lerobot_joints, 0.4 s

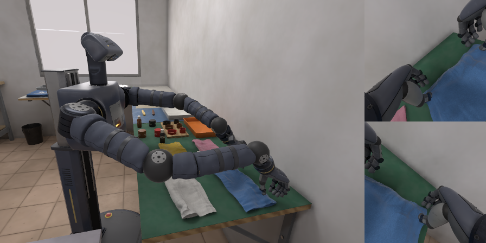R joints 73 24 -60 47 69 -57 -6, 759 -205 46, 0 4 -100, 92 38 2, 21, tips 15 29 124, 21 65 126, 4 66 125, -12 66 122, -28 68 109. L joints 87 2 -97 60 54 -70 81, 688 -32 46, 2 -4 -100, -98 -21 -1, 21, tips 15 -29 124, 21 -65 125, 4 -65 125, -12 -66 122, -28 -68 109. Torso joints 602. Base. Camera 449 -821 522, -4 94 -33, 100 5 3
{"right_j1.pos": 72.7, "right_j2.pos": 24.0, "right_j3.pos": -60.0, "right_j4.pos": 46.9, "right_j5.pos": 68.7, "right_j6.pos": -57.4, "right_j7.pos": -5.6, "right_grip.pos": 22, "right_thumb_x.pos": 15.2, "right_thumb_y.pos": 29.0, "right_thumb_z.pos": 123.8, "right_index_x.pos": 20.9, "right_index_y.pos": 65.3, "right_index_z.pos": 125.8, "right_middle_x.pos": 4.1, "right_middle_y.pos": 65.5, "right_middle_z.pos": 125.1, "right_ring_x.pos": -12.1, "right_ring_y.pos": 66.1, "right_ring_z.pos": 121.5, "right_little_x.pos": -28.0, "right_little_y.pos": 68.0, "right_little_z.pos": 109.1, "left_j1.pos": 86.8, "left_j2.pos": 2.3, "left_j3.pos": -97.2, "left_j4.pos": 60.3, "left_j5.pos": 53.9, "left_j6.pos": -69.9, "left_j7.pos": 80.6, "left_grip.pos": 22, "left_thumb_x.pos": 15.4, "left_thumb_y.pos": -28.8, "left_thumb_z.pos": 124.1, "left_index_x.pos": 21.0, "left_index_y.pos": -64.9, "left_index_z.pos": 125.1, "left_middle_x.pos": 4.3, "left_middle_y.pos": -65.3, "left_middle_z.pos": 125.0, "left_ring_x.pos": -12.4, "left_ring_y.pos": -65.9, "left_ring_z.pos": 121.5, "left_little_x.pos": -27.5, "left_little_y.pos": -67.9, "left_little_z.pos": 109.1, "t1.pos": 602.2, "forward.pos": 0.0, "left.pos": 0.0, "turn_left.pos": 0.0}

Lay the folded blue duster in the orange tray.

{"right_j1.pos": 72.9, "right_j2.pos": 22.6, "right_j3.pos": -59.8, "right_j4.pos": 44.2, "right_j5.pos": 69.4, "right_j6.pos": -57.3, "right_j7.pos": -7.6, "right_grip.pos": 22, "right_thumb_x.pos": 15.3, "right_thumb_y.pos": 28.7, "right_thumb_z.pos": 123.9, "right_index_x.pos": 20.9, "right_index_y.pos": 64.9, "right_index_z.pos": 125.2, "right_middle_x.pos": 4.0, "right_middle_y.pos": 66.0, "right_middle_z.pos": 124.6, "right_ring_x.pos": -12.2, "right_ring_y.pos": 66.7, "right_ring_z.pos": 121.6, "right_little_x.pos": -27.9, "right_little_y.pos": 67.8, "right_little_z.pos": 109.0, "left_j1.pos": 86.2, "left_j2.pos": 1.6, "left_j3.pos": -97.1, "left_j4.pos": 59.1, "left_j5.pos": 53.9, "left_j6.pos": -70.2, "left_j7.pos": 80.9, "left_grip.pos": 23, "left_thumb_x.pos": 15.5, "left_thumb_y.pos": -28.4, "left_thumb_z.pos": 124.1, "left_index_x.pos": 21.0, "left_index_y.pos": -65.1, "left_index_z.pos": 125.2, "left_middle_x.pos": 4.3, "left_middle_y.pos": -65.8, "left_middle_z.pos": 124.9, "left_ring_x.pos": -12.4, "left_ring_y.pos": -66.2, "left_ring_z.pos": 121.5, "left_little_x.pos": -27.4, "left_little_y.pos": -67.8, "left_little_z.pos": 109.0, "t1.pos": 602.2, "forward.pos": 0.0, "left.pos": 0.0, "turn_left.pos": 0.0}
